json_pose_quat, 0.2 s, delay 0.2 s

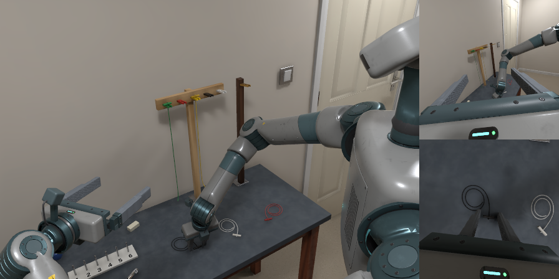R 594 -307 15, 23 -27 -94, -76 -65 0, 50. L 637 46 548, -12 -98 -16, -99 12 1, 128. Camera 257 592 1003, 24 -85 -48, -97 -25 -5
{"right": {"position": [0.594, -0.307, 0.015], "rotation": [0.074, 0.893, -0.413, 0.162], "gripper": 0.050}, "left": {"position": [0.637, 0.046, 0.548], "rotation": [0.485, 0.508, -0.569, 0.428], "gripper": 0.128}}

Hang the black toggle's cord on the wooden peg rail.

{"right": {"position": [0.593, -0.308, 0.014], "rotation": [0.075, 0.893, -0.413, 0.161], "gripper": 0.000}}
